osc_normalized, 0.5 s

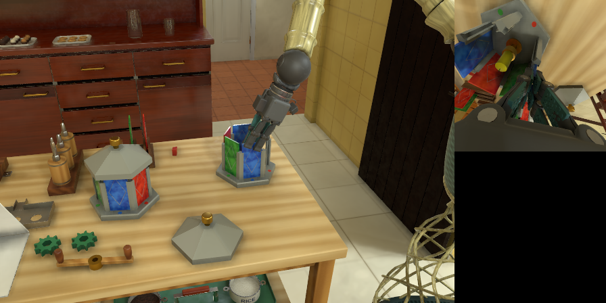R 640 -185 131, 42 9 -90, -24 97 -1, 3. Camera 682 757 641, 3 -87 -50, -100 -3 0

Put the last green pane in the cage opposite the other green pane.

[-0.001, 0.002, 0.000, 0.006, -0.007, -0.001, 0.54]
